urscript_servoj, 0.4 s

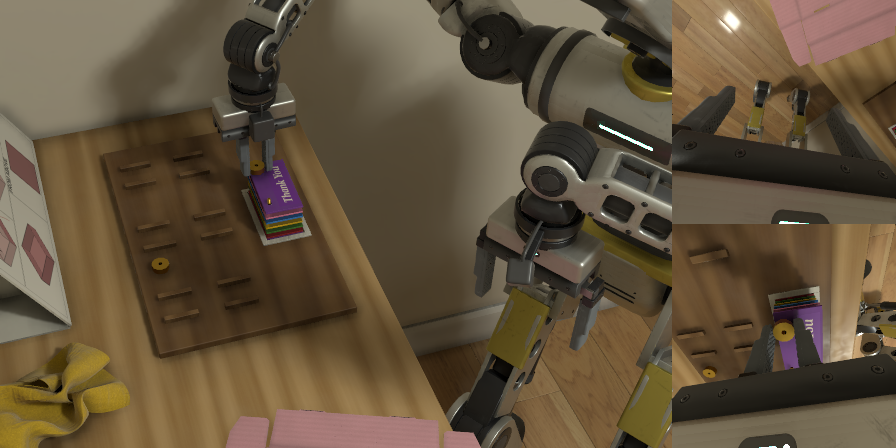R joints 34 117 -56 117 -77 64 124, 253 -495 85, 0 -1 -100, -87 49 0, 24. L joints 112 22 -85 95 -68 101 -105, 401 49 268, 0 0 -100, 0 -100 0, 110. Torso joints 352. Base. Camera 1176 400 1159, -57 -46 -68, -63 77 1
servoj([0.5940, 2.0494, -0.9694, 2.0462, -1.3456, 1.1248, 2.1568]) # right
rq_move(200) # right
servoj([1.9543, 0.3889, -1.4826, 1.6516, -1.1922, 1.7660, -1.8239]) # left
rq_move(0) # left
set_torso([0.352])
set_base([0.000, 0.000, 0.0000])

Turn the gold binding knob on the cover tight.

servoj([0.5187, 2.0750, -0.9355, 2.0457, -1.3126, 1.0745, 2.8765]) # right
rq_move(215) # right
servoj([1.9547, 0.3882, -1.4825, 1.6506, -1.1918, 1.7664, -1.8240]) # left
set_base([0.000, 0.000, 0.0002])
